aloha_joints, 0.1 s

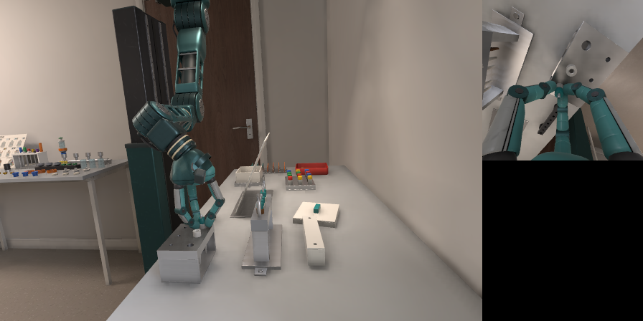R joints 82 22 70 42 -89 94, 217 -414 84, 4 0 -100, -100 -7 -4, 10, tips 0 -21 152, 8 5 152, -8 5 152. Torso joints 826. Base. Camera 460 -938 317, -25 95 -18, 97 24 -7
[1.432, 0.385, 1.222, 0.732, -1.550, 1.644, 0.07, 0.000, -0.021, 0.152, 0.008, 0.005, 0.152, -0.008, 0.005, 0.152, 0.826, 0.000, 0.000, 0.000]

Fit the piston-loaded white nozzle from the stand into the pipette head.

[1.432, 0.385, 1.221, 0.732, -1.549, 1.644, 0.00, 0.000, -0.015, 0.150, 0.000, 0.001, 0.148, 0.000, 0.001, 0.148, 0.826, 0.000, 0.000, 0.000]
